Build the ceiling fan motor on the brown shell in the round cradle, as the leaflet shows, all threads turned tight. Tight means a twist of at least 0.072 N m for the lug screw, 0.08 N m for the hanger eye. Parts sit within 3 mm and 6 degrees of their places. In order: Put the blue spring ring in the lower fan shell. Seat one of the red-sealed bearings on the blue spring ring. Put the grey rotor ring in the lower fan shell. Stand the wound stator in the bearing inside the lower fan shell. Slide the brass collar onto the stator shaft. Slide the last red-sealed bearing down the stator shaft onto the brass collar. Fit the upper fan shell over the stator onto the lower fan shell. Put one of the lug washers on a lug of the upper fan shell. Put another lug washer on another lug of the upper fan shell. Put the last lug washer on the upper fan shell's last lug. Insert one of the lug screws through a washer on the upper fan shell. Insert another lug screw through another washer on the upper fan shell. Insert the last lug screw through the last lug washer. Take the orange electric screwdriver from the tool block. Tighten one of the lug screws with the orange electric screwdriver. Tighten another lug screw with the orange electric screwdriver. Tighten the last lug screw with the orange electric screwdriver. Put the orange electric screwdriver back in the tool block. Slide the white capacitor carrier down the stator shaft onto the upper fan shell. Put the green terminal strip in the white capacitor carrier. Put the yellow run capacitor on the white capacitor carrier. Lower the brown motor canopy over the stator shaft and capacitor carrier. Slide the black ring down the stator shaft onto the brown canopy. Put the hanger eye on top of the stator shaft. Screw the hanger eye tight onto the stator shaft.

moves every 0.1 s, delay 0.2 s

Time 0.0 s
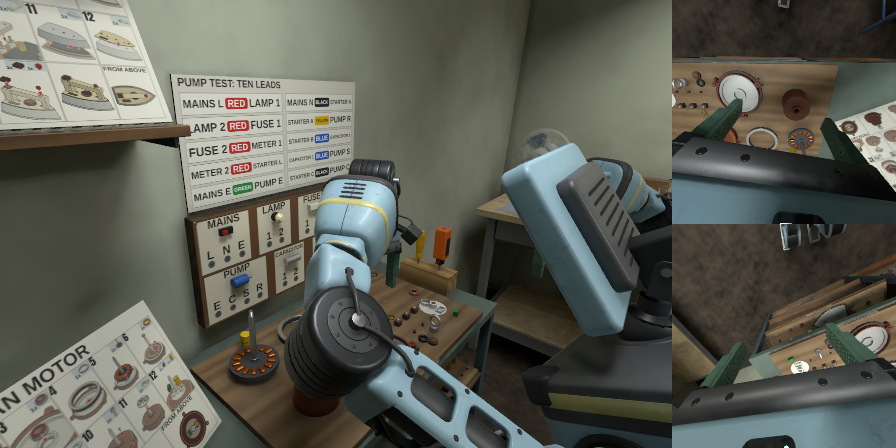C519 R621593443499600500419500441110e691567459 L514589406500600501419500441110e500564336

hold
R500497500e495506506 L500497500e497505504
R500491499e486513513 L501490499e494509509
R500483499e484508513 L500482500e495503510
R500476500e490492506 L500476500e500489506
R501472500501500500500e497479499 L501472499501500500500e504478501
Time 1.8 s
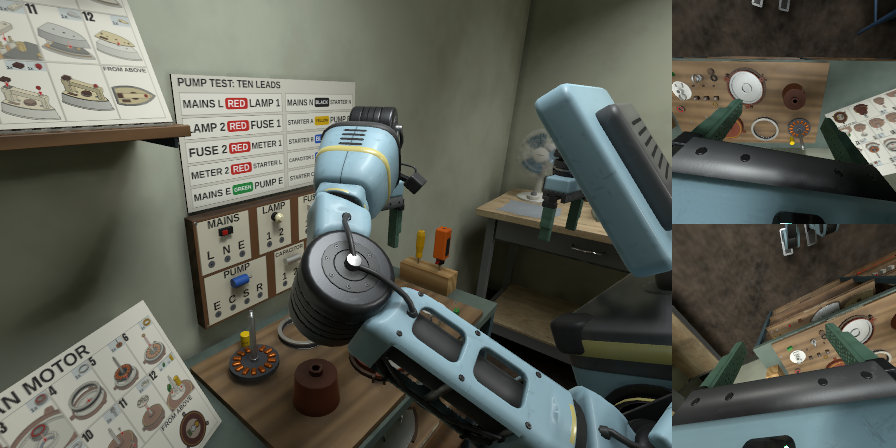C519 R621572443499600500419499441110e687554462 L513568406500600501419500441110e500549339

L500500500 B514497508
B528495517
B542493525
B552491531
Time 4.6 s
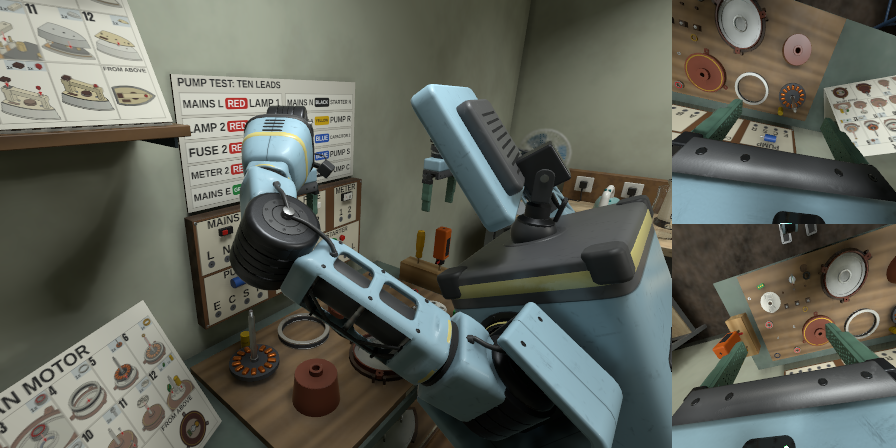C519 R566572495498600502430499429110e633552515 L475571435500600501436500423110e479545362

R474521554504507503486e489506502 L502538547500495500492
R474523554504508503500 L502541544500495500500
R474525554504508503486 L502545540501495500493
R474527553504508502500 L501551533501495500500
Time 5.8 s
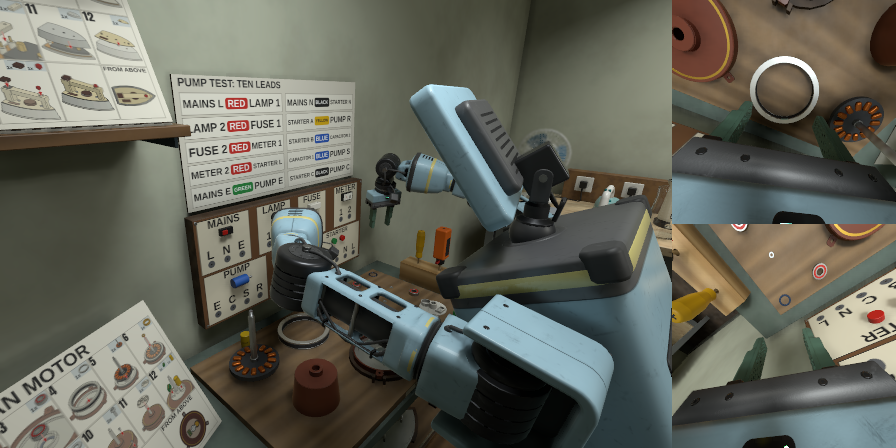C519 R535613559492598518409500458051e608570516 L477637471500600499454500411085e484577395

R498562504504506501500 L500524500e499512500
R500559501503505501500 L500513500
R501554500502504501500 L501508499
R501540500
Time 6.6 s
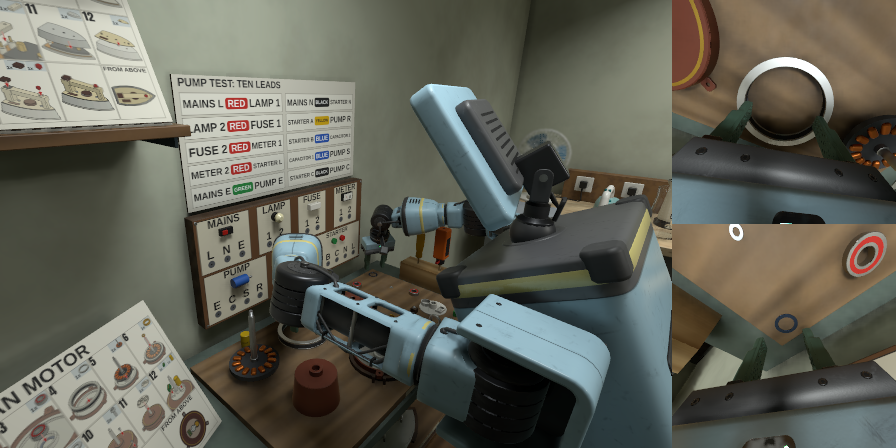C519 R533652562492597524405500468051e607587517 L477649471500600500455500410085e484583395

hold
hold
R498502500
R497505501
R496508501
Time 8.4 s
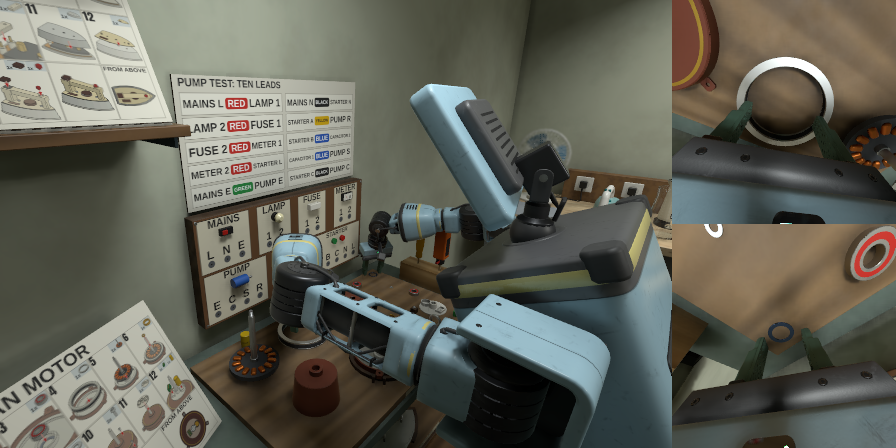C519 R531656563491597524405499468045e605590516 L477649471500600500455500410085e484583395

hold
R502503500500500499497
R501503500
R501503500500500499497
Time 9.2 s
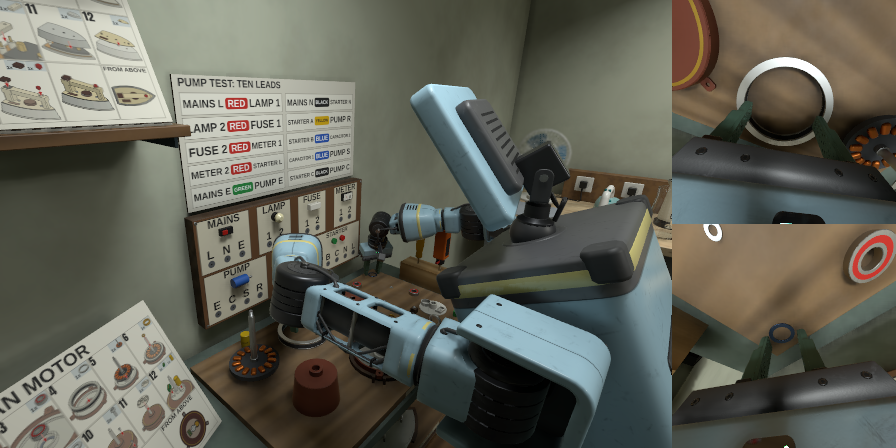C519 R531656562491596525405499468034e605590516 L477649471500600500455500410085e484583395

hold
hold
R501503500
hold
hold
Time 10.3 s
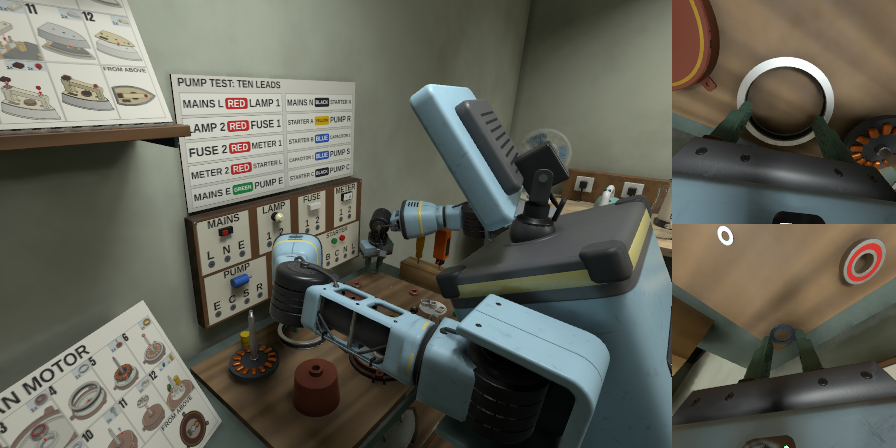C519 R532650558490596524407500463033e610585518 L477649471500600500455500411085e484583395

R497496439499480500500
R497497437499479500500e509493502
R497498437499478500500e504494501
R497499437499477500500e500497500
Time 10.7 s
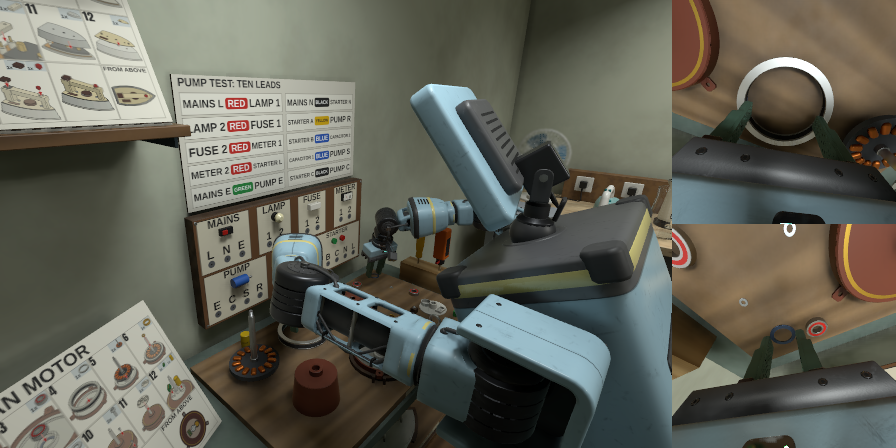C519 R531646533484596521420500440033e616582520 L477649471500600500455500410085e484583395

R497500437499477500500e496499499
R497498437499476500500e490496497
R497500436499476500500
R497500436499477500500
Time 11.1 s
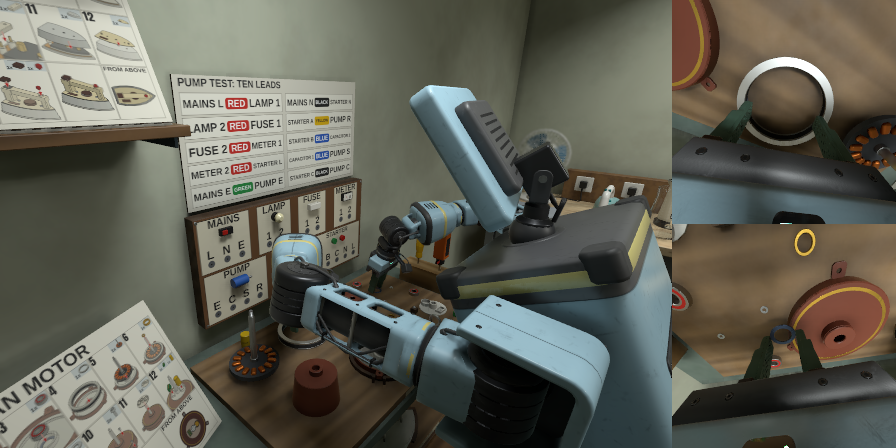C519 R530646507478596514444500417033e615580519 L477649471500600500455500410085e484583395

R498500436499478500500 L500500500
R498500437500478500500
R498500437500480500500
R498501438499482500500e468499486
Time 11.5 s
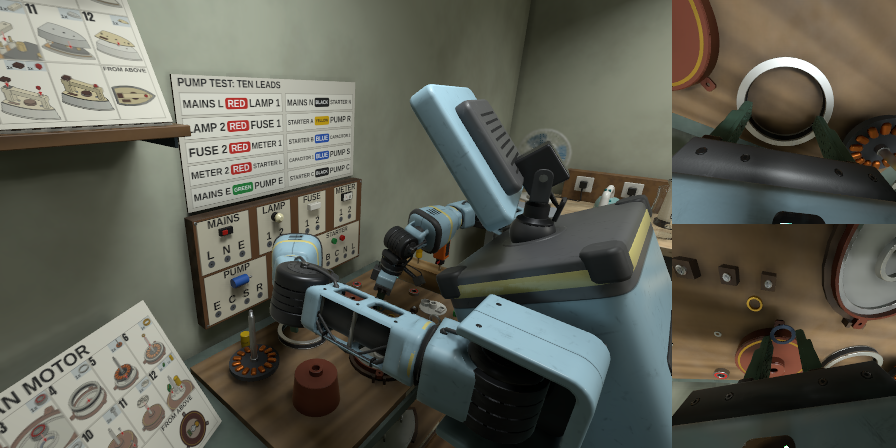C519 R529646483474596507471499404033e609580518 L477649471500600500455500410085e484583395

R498503441499484500500e467499484
R498505448499487500500
R499508465499492500500
R500511482
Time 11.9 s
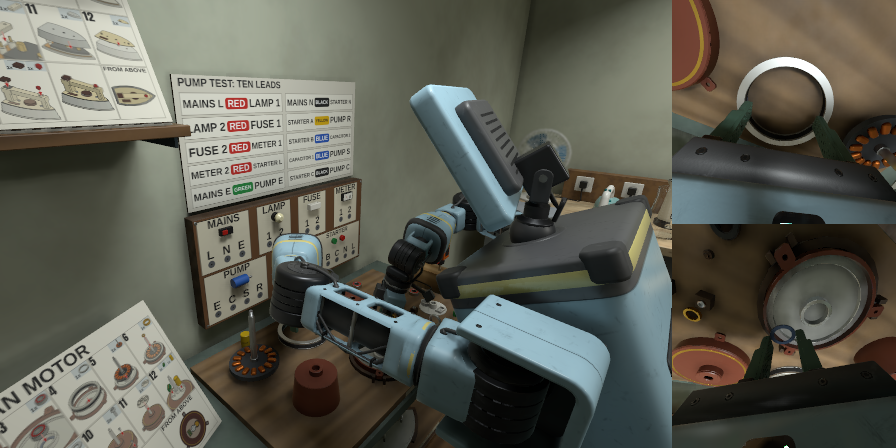C519 R528647454474596499501499400033e592581510 L477649471500600500455500410085e484583395

R500511494
R500507498
R500503500
hold
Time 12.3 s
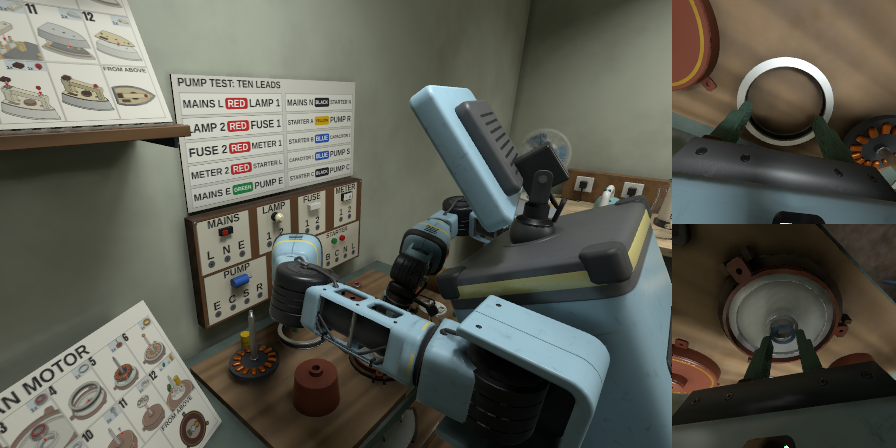C519 R528651446474596497506499400033e589583508 L477649471500600500455500411085e484583395

hold
hold
hold
R500502500
R500503500
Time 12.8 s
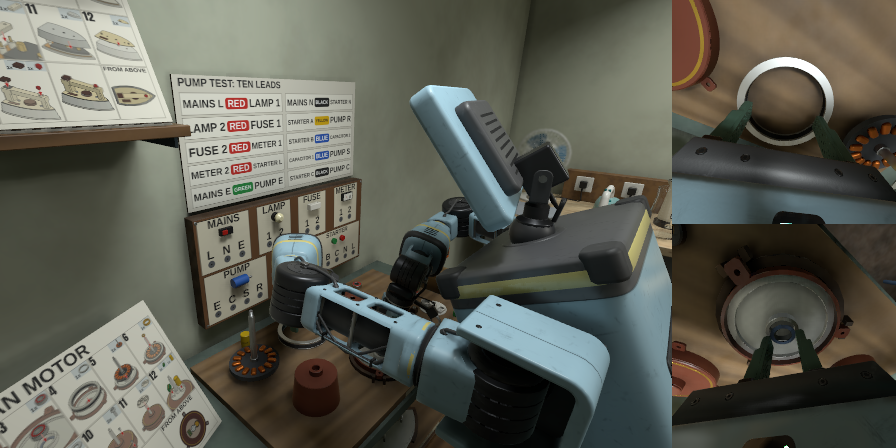C519 R528651446474596497506499400033e589584508 L477649471500600500455500410085e484583395

R500503501
R500502501
R500502500
hold
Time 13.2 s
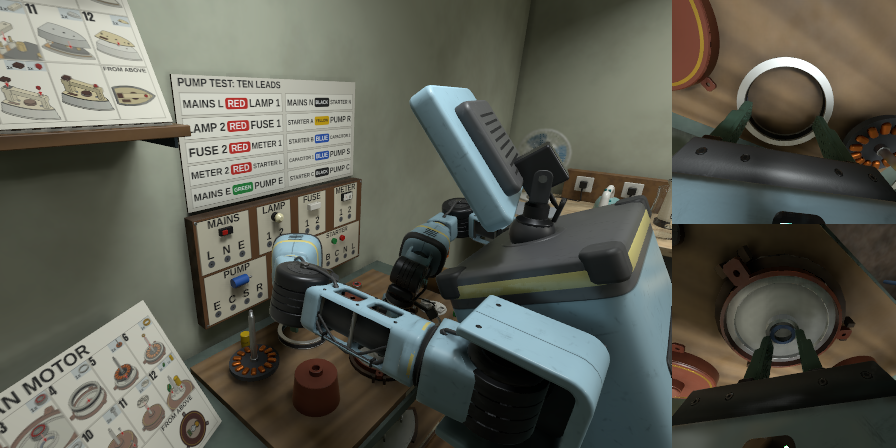C519 R528652447474596497506499400033e589584508 L477649471500600500455500410085e484583395

R500501500
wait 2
R500501500
R500501500500500500508
hold
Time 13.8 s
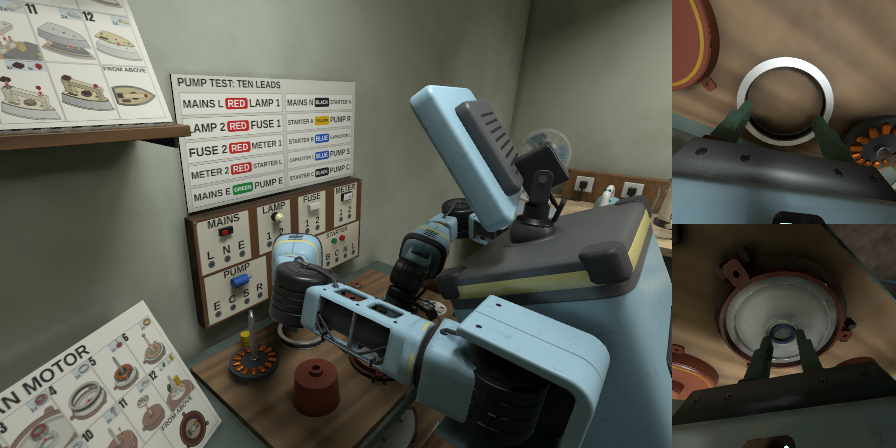C519 R528653446474596497506499400033e589585508 L477649471500600500455500410085e484583395

hold
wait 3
R502495501
R503488504500501500500
R501481517500506501500
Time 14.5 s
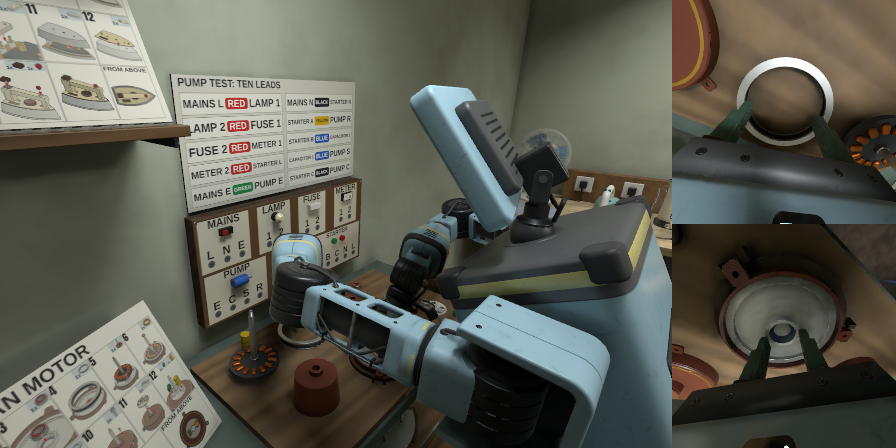C519 R528653446474596497506499400041e589584508 L477649471500600500455500410085e484583395

R499478533500510501500
R496483548500514501500
R494489556501516501503
R492492559501518501500e525494511
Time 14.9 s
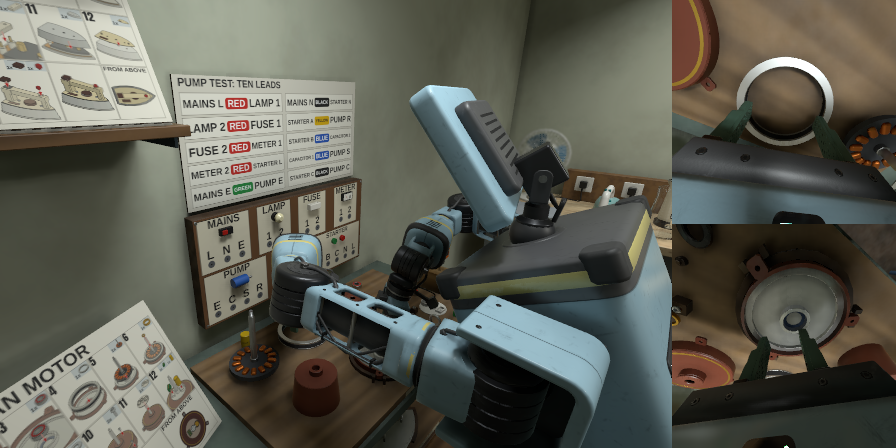C519 R528645456472596500496499400041e597580513 L477649471500600500455500410085e484583395

R491493559501520501503e520495508
R491494560501521501500e516498506
R491495560501521501503e514498505
R491494561502521502500
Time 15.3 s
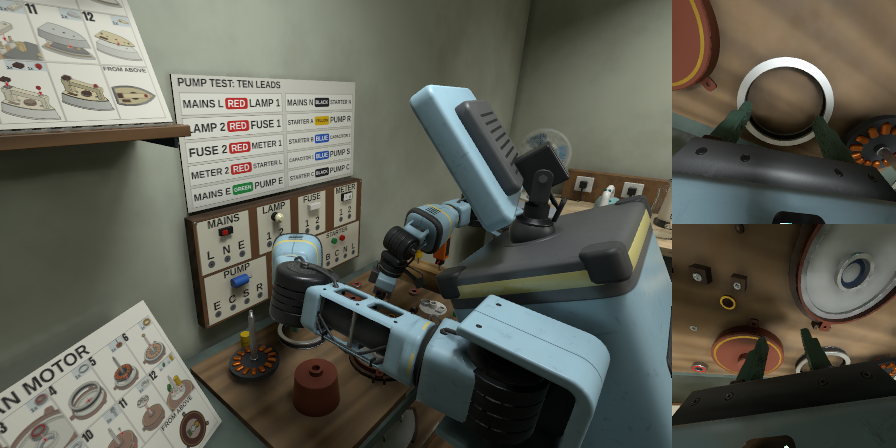C519 R525641481472596509468499405046e606578517 L477649471500600500455500410085e484583395

R492495560502521502500
R492497559502520501500
R492497560502520501500
R492499559502518501500
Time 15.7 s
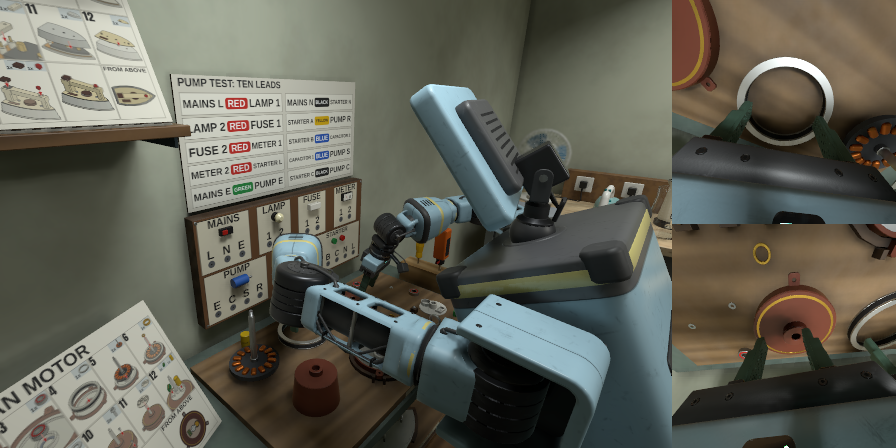C519 R521639508474595518440499420049e609578518 L477649471500600500455500410085e484583395

R492503558501517501503
R493512547501514501500
R495520535502510500500
R497523519502506500500
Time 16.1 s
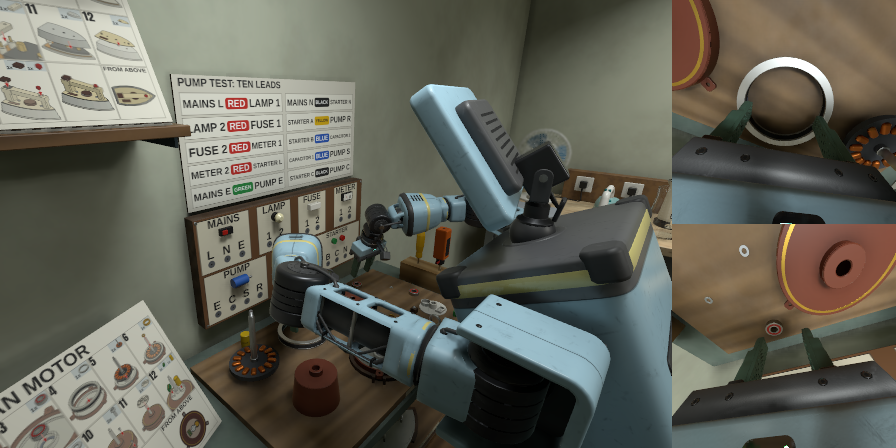C519 R518639533479594526421499438052e605581516 L477649471500600500455500410085e484583395

R498520506
R500514500
R500508499
hold
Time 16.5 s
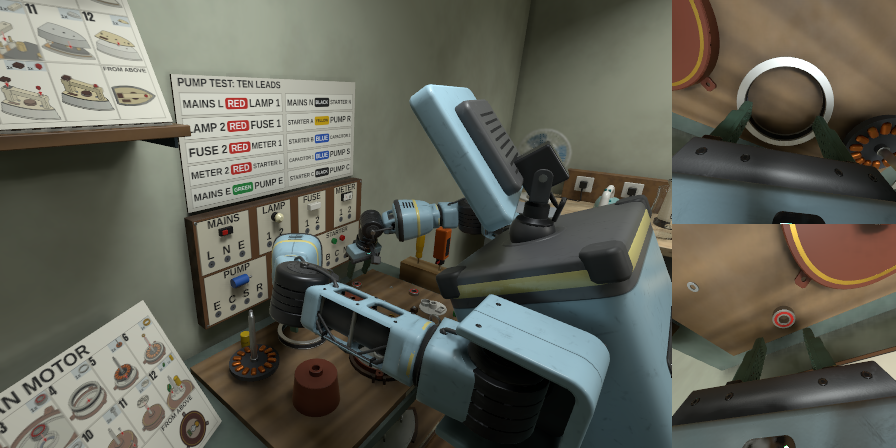C519 R516647540482594529417500445052e603585516 L477649471500600500455500410085e484583395

R499501499500500500500
hold
hold
R500502500
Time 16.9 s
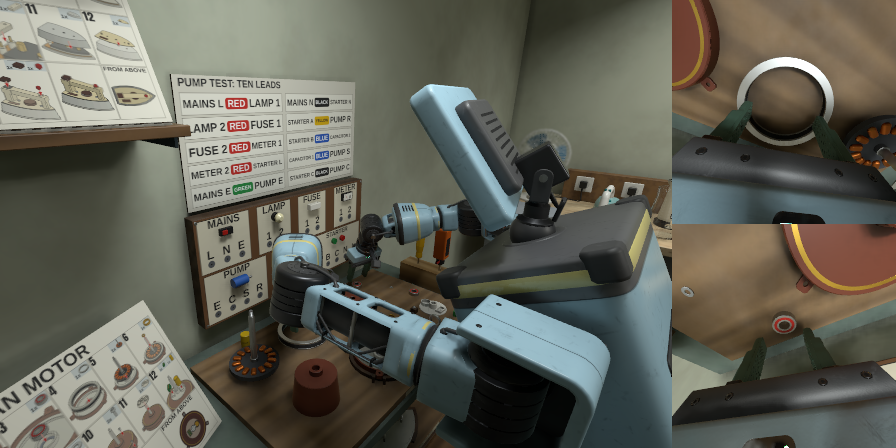C519 R516649540481594529417500445052e602586515 L477649471500600500455500410085e484583395

R499505500
R498509500
R498510500
R499509500
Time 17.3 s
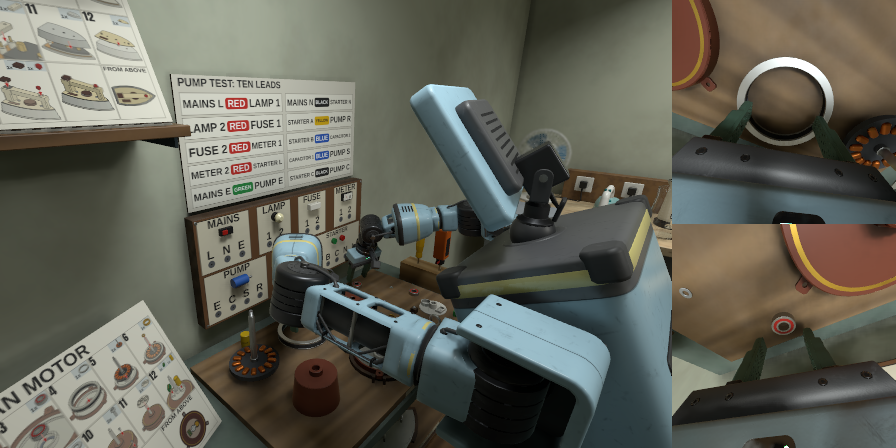C519 R516651540481594529417500445052e602587515 L477649471500600500455500410085e484583395

R499506500
R500504500
R500502500
hold
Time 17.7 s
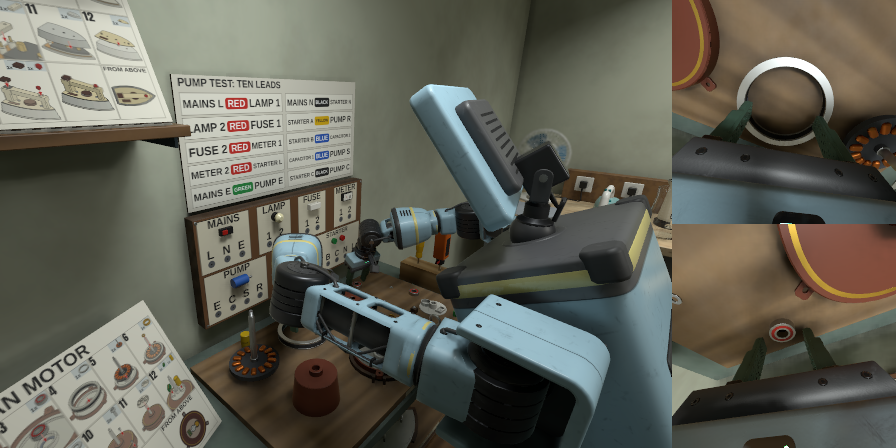C519 R515654540481594529417500445052e601588515 L477649471500600500455500410085e484583395

R500500500500500500460
R500500500500500500460
R500500500500500500460
R500500500500500500465
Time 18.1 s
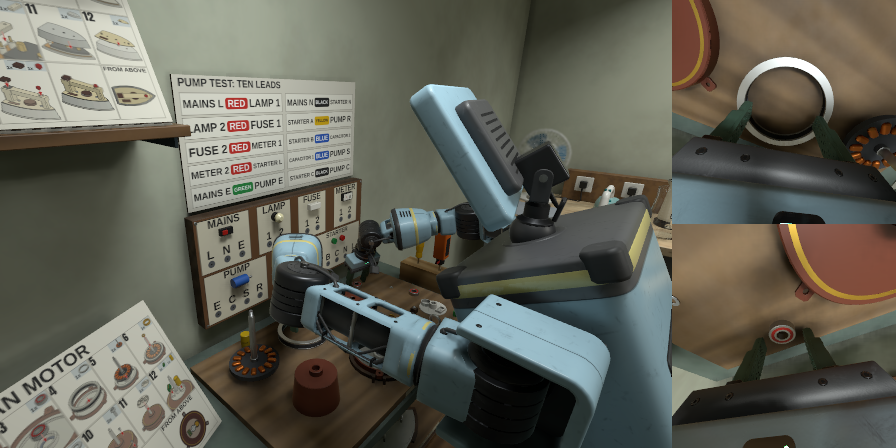C519 R515655540481594529417500445050e601588515 L477649471500600500455500410085e484583395

hold
hold
R500493499
R500484499500499500500
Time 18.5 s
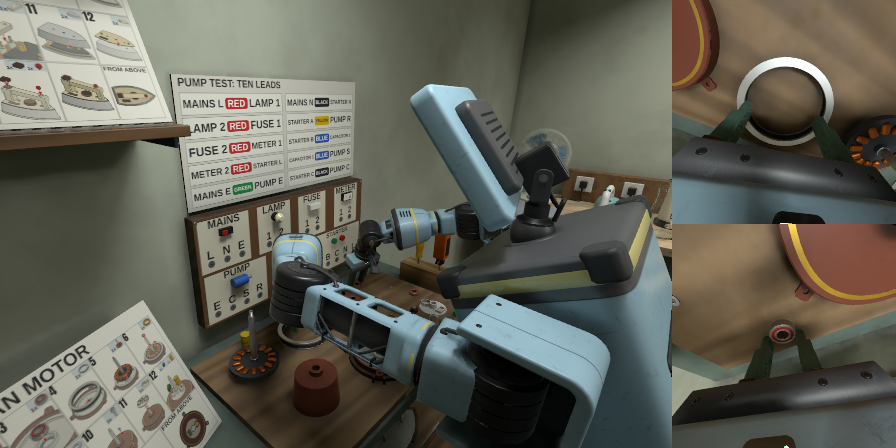C519 R515655540481594529417500445032e601588515 L477649471500600500455500410085e484583395

R500469495500495500500
R501462487499491500500e510479504
R503469469499487500500e512478504
R505483450500484500500e513486504
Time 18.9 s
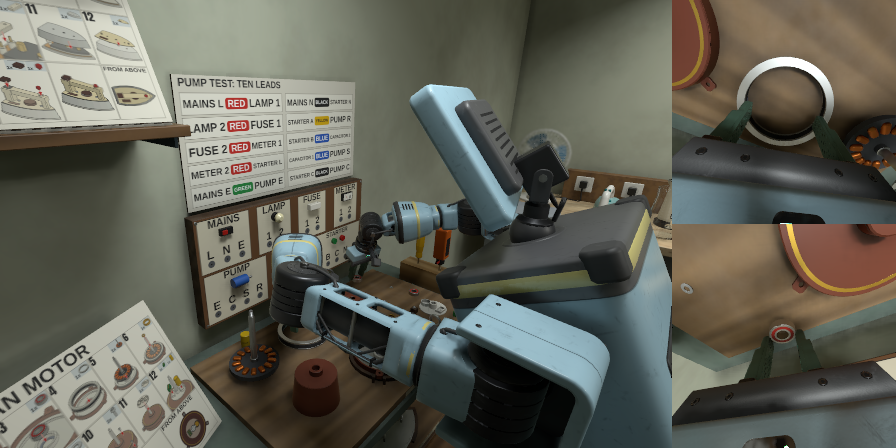C519 R516645538480594528420500441032e603585516 L477649471500600500455500410085e484583395

R506493441500482500500
R508499439499481500500
R507500439499480500500
R507502439499479500500
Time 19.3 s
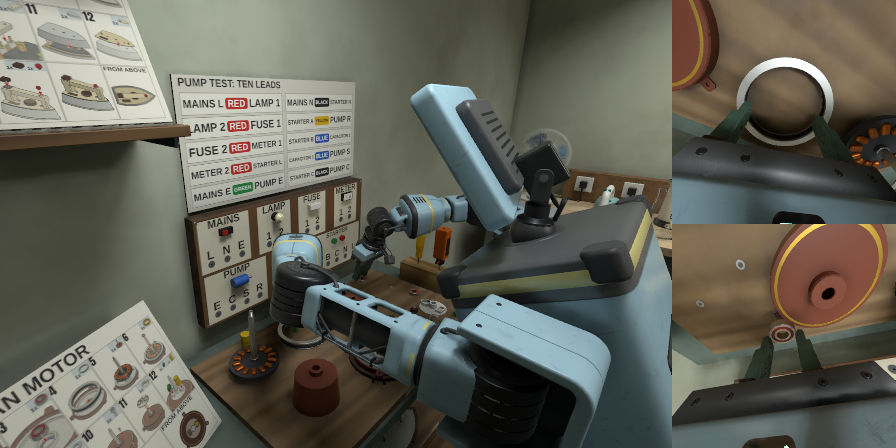C519 R519639514473594521439500421032e609578518 L477649471500600500455500410085e484583395

R507504439500478499500
R507505439500478499500
R507504439499479500500e487499495
R508504438499480500500e483498493
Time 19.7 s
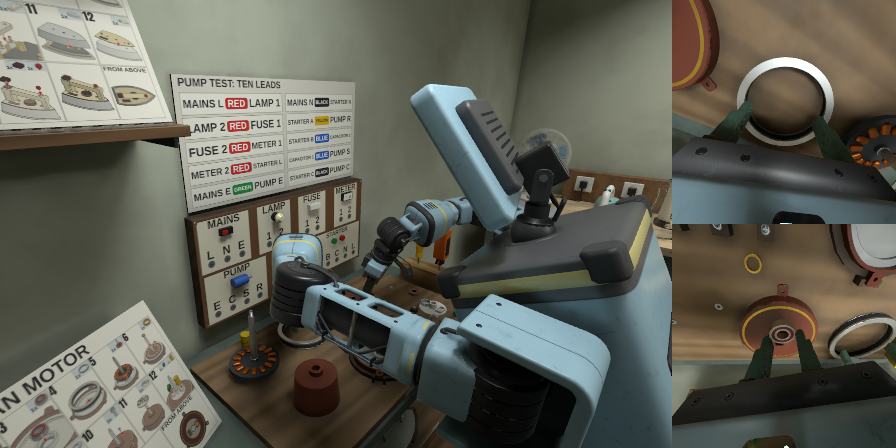C519 R522640488468594512467501406032e607579517 L477649471500600500455500410085e484583395

R508505440499481500500e481499492
R508506441499483500500
R507507444500486500500
R507508451500489500500
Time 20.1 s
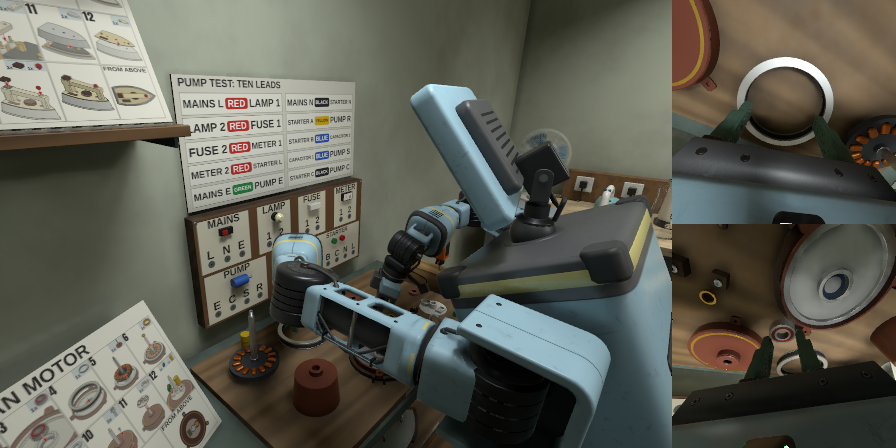C519 R526642461466594502495500400032e599578514 L477649471500600500455500410085e484582395

R505511467500493500500
R503513484499497500500
R501511495499499500500
R500507499
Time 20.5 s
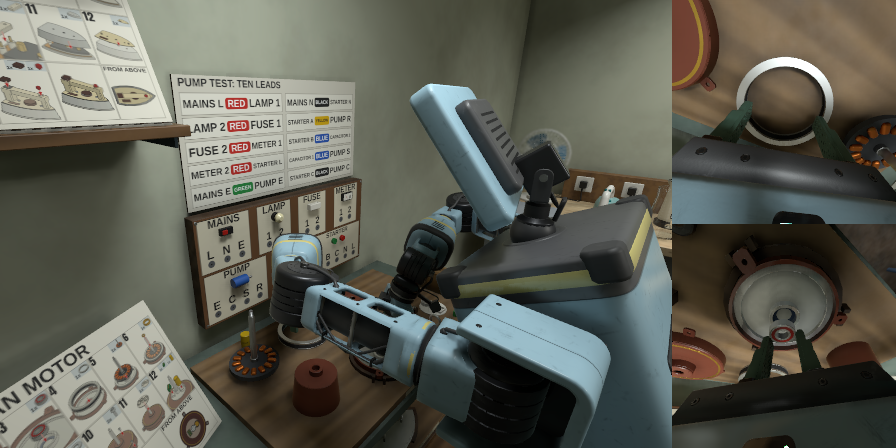C519 R528647447466594498506500400032e591581509 L477649471500600500455500410085e484583395

hold
R500501500
hold
hold
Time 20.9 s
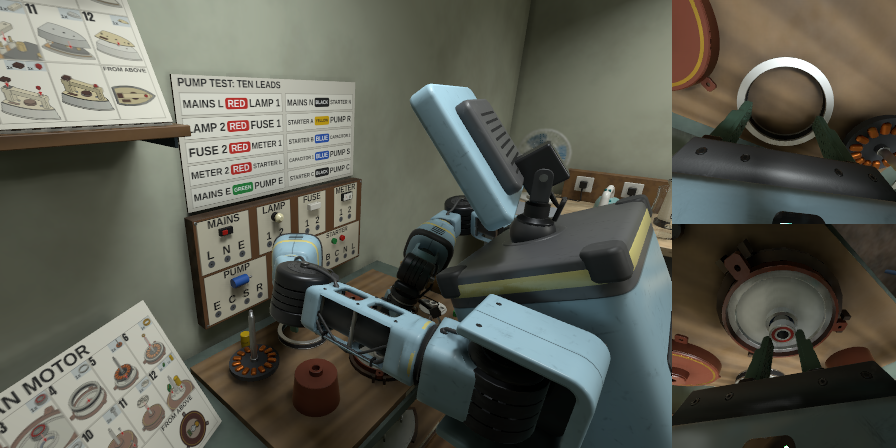C519 R528649446466594498506500400032e591583509 L477649471500600500455500410085e484583395

hold
R500501500
R500503500
R500505500
R500505500
R500503500
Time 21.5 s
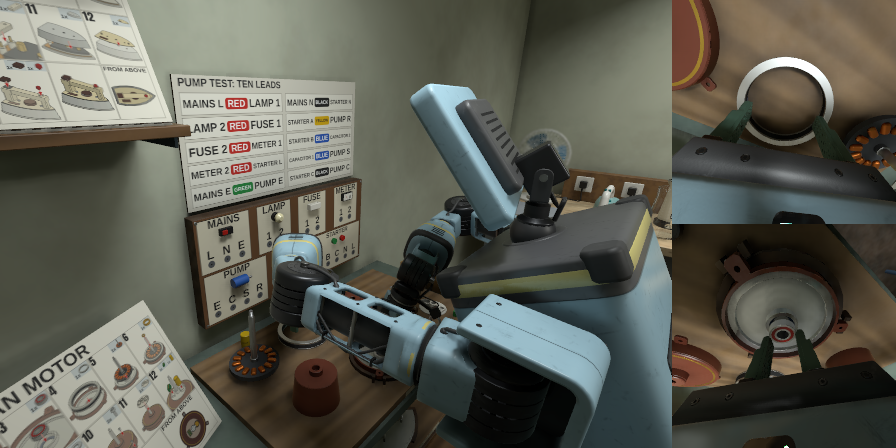C519 R528650446466594498506500400032e591584509 L477649471500600500455500410085e484583395

R499502500
hold
R499501500
R500502500
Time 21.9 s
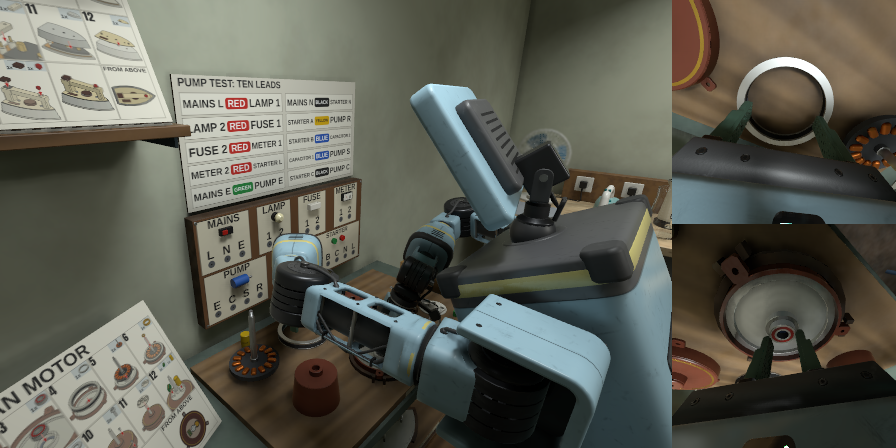C519 R527651446466594498506500400032e590584509 L477649471500600500455500410085e484583395

R500502500
R500502500
R501502500
R501502500
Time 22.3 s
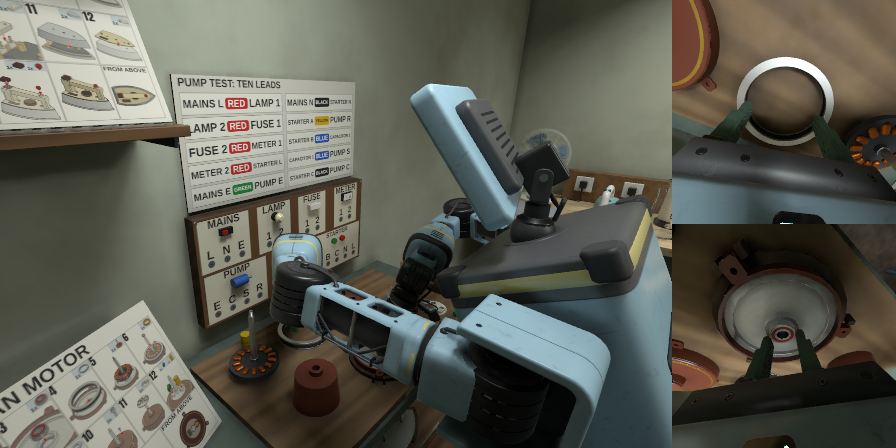C519 R527652446466594498506500400032e590585509 L477649471500600500455500410085e484583395

hold
hold
hold
R500500500
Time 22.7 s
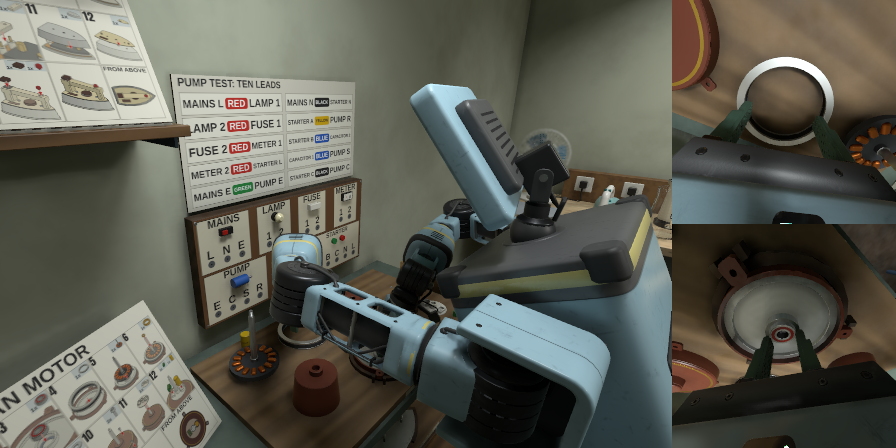C519 R527652446466594498506500400032e590585509 L477649471500600500455500410085e484583395

R500501500500500500510
hold
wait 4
L500503500
L499506500
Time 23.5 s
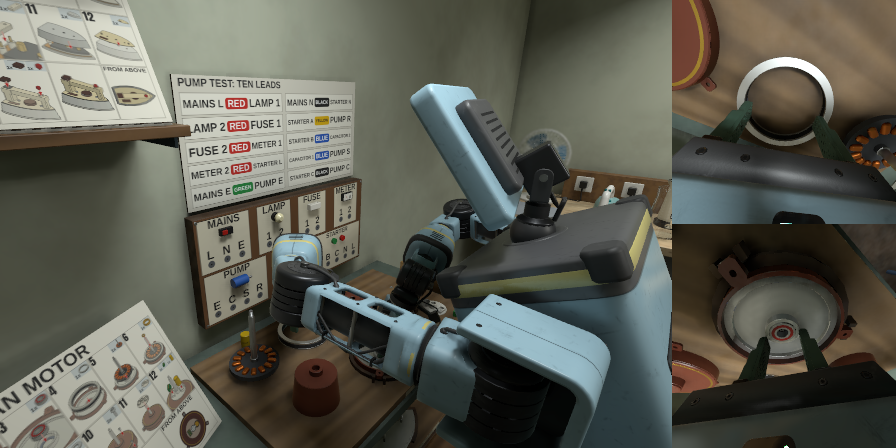C519 R528652446466594498506500400042e590585509 L477649471500600500455500410085e484583395

R500501500 L499510499
L499511499
L500511499
L500510500
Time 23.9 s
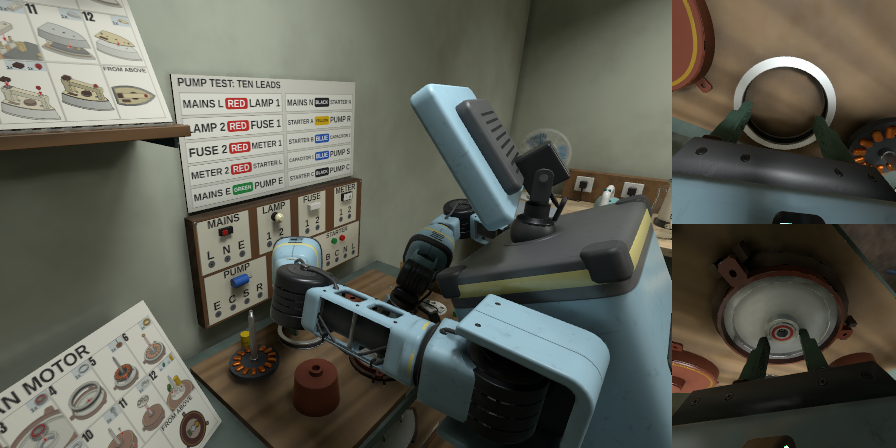C519 R528652446466594498506500400042e590585509 L476653471500600500455500411085e484585395

L500507500
L500505500500500500520
L500504500
L500503500
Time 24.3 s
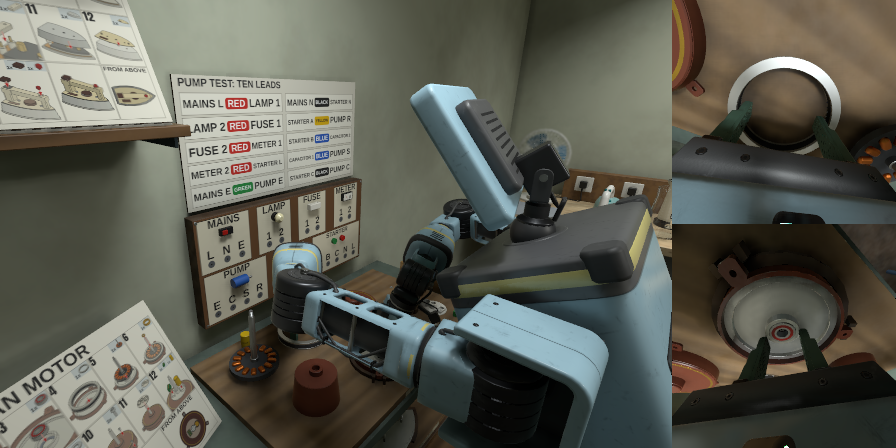C519 R528652446466594498506500400042e590585509 L477656471500600500455500410095e484586396

hold
hold
R503494500
R506487504500502497500
R511483520500510489500
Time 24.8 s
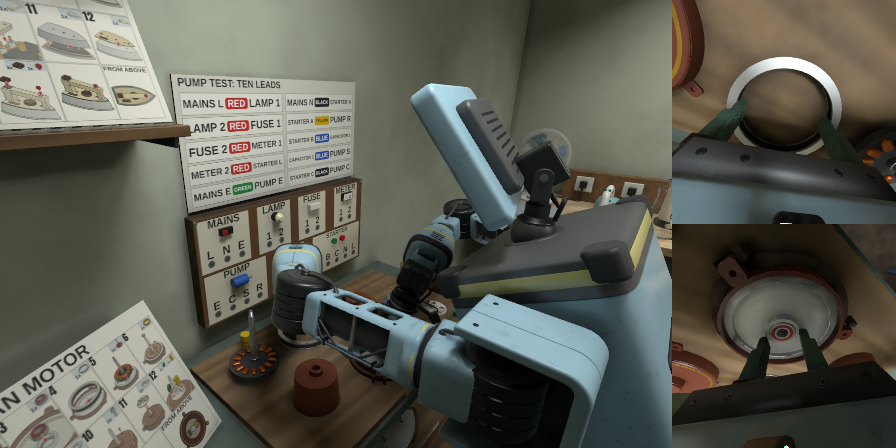C519 R528652446466594498506500400042e591585509 L477656471500600500455500410101e484587396

R515484537499519480500
R517489547497525473500 L500496500
R518495551494528470496 L502488500500502500500
R517498552490529470500 L511475496500507500500
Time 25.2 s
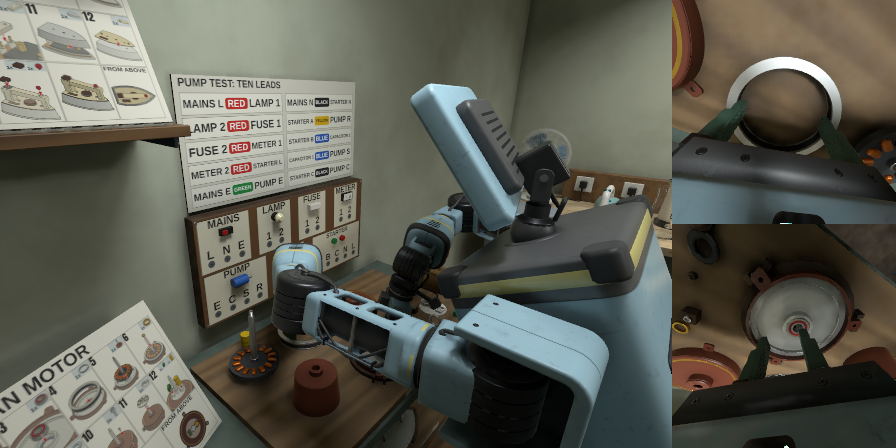C519 R533646457485599501487499401042e594579511 L477656471500600500455500410101e484586396

R516499551488529471500 L523467490500513500500
R514501548487526475500e504511503 L538473483500518500500
R512504543488521480500e503511502 L549485478500522500500
R508510529492513489500e500511501 L554493475500524500500
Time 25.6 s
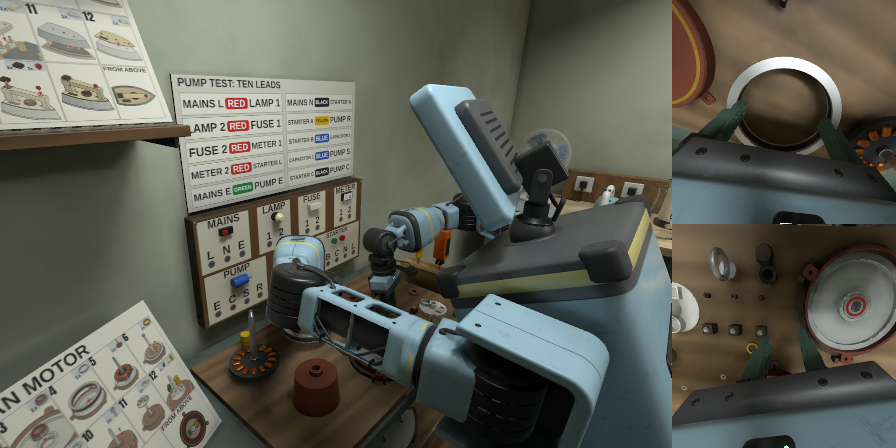C519 R540645479526595483447499415038e598582513 L483647468500600500444500417101e481580391

R504513514497505496500 L555494475500525500500
R501512504500501499500 L555495475500525499500e499490496
R500508501 L555497475500524499500
L551500477500520500500
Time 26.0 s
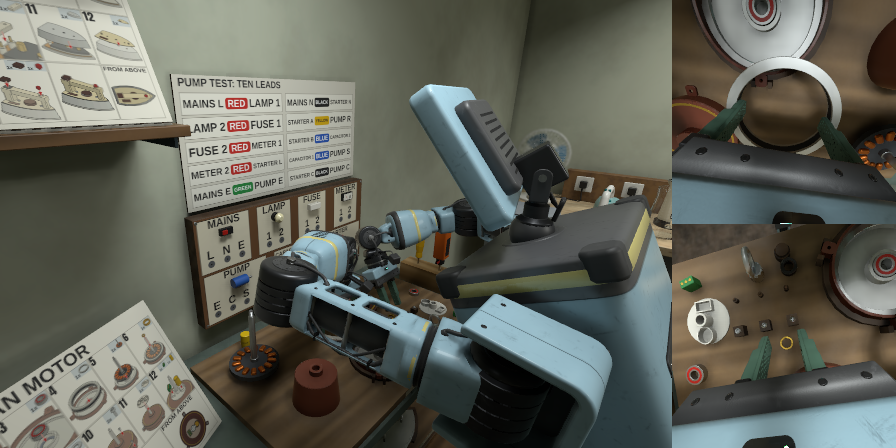C519 R542648489535588468434499425038e599586514 L503644459500600500421500439101e479577387

L546503480499516500500
L531507487499509499500
L516510493500504499500
L505509498
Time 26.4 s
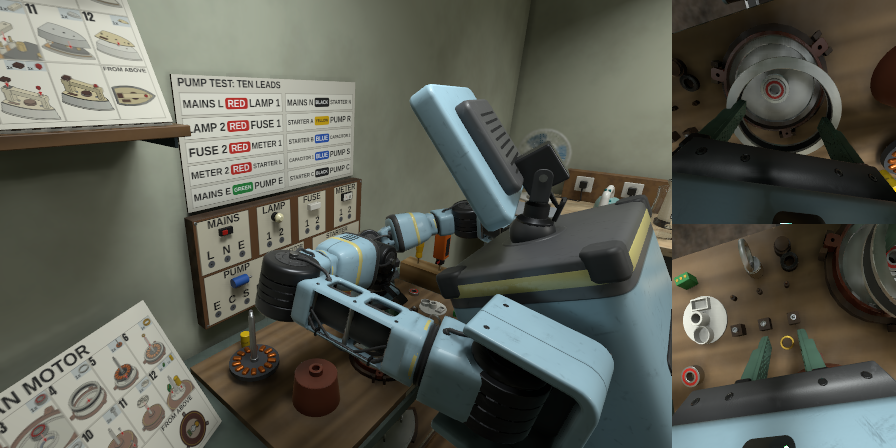C519 R542650490535588469434500425038e598587514 L527645448500600500406500467101e481575390

L501505499
L500502500
hold
hold
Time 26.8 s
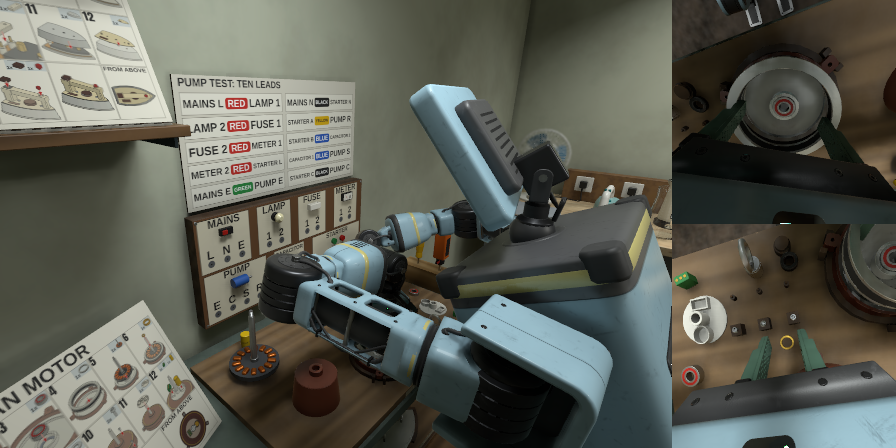C519 R542650490535588469434500425038e598587514 L529649447501600500405501469101e481577390

hold
L500499500
L500501500
L500502500
L500502500
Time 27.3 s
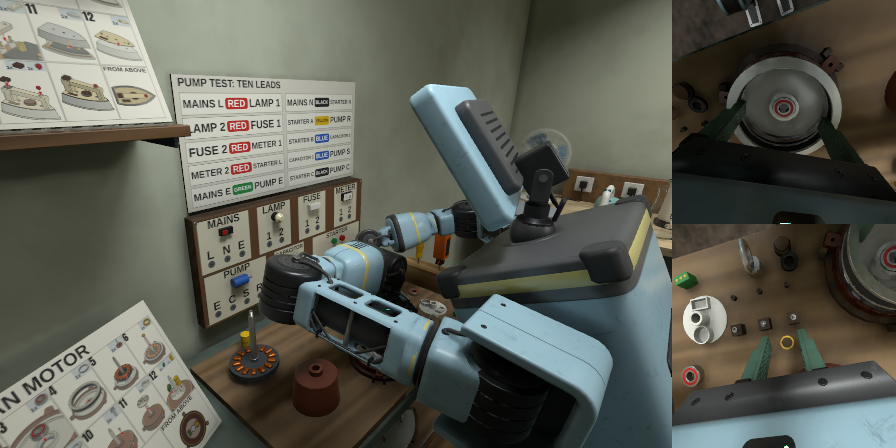C519 R542650490535588469434500425038e598587514 L529649447501600500405501468101e481578390

L501501500
L501501500
L500501500
L500501500
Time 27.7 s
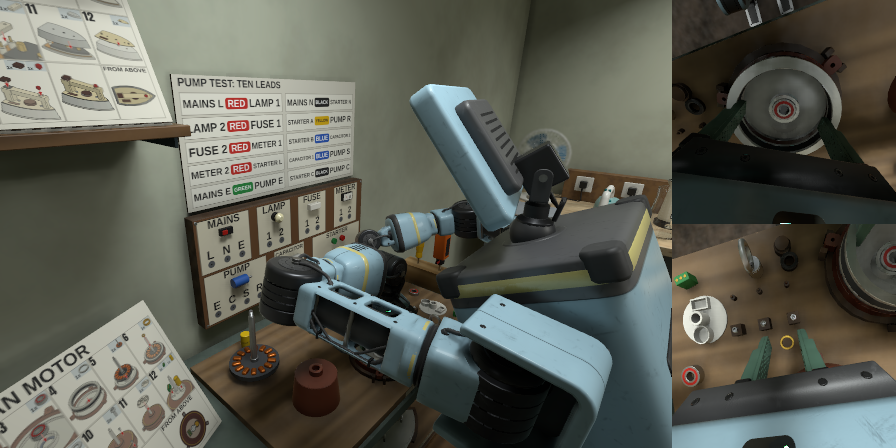C519 R542650490535588469434500425038e598587514 L529651447501600500405501469101e481578390

L500502499
L500502499
L500502500
L500501500
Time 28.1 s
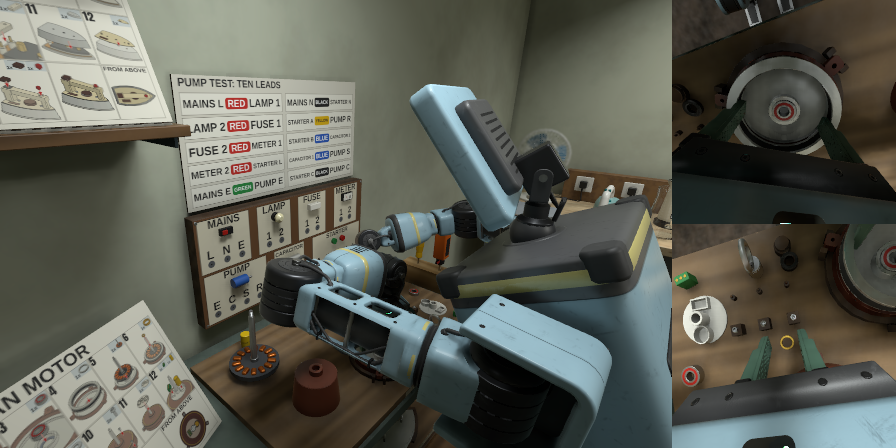C519 R542650490535588469434500425038e598587514 L529652447501600500405501469101e481579390

hold
L500499500
L500499500
hold
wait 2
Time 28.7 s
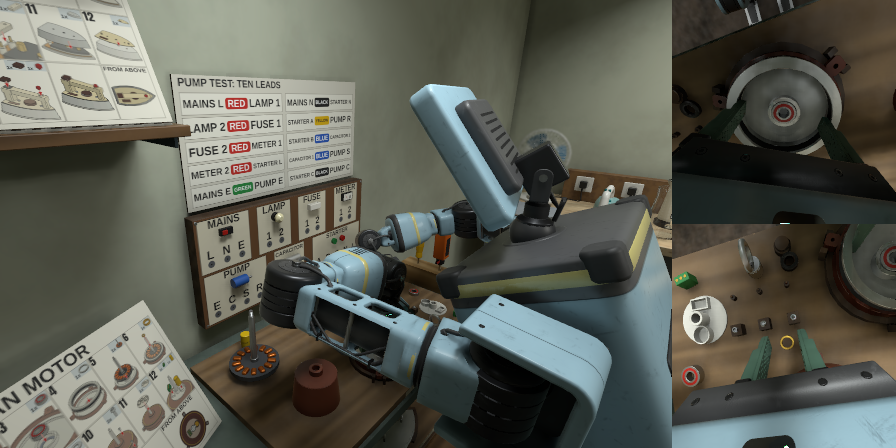C519 R542650490535588469434500425038e598587514 L529653447501600500405501468101e481580391

L501499500
L501500500
hold
L500500500
hold
L500500500500500500493
hold
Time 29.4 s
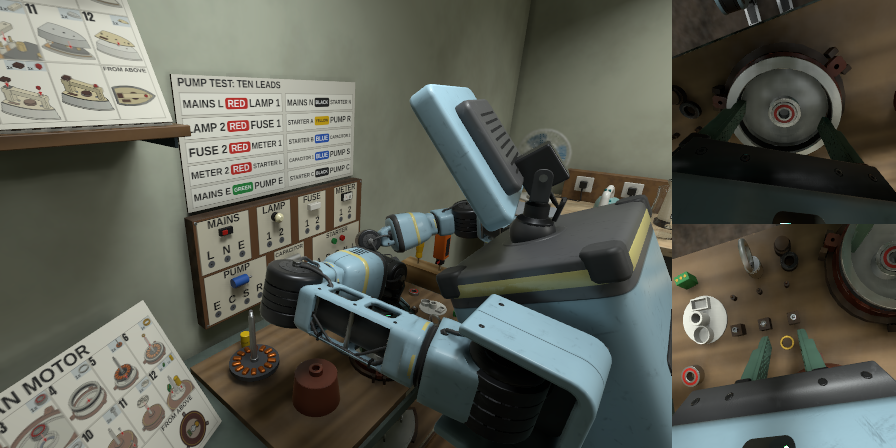C519 R542650490535588469434500425038e598587514 L529653447500600500405500469101e481580391

hold
hold
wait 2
L500493499
L499484499500499500500
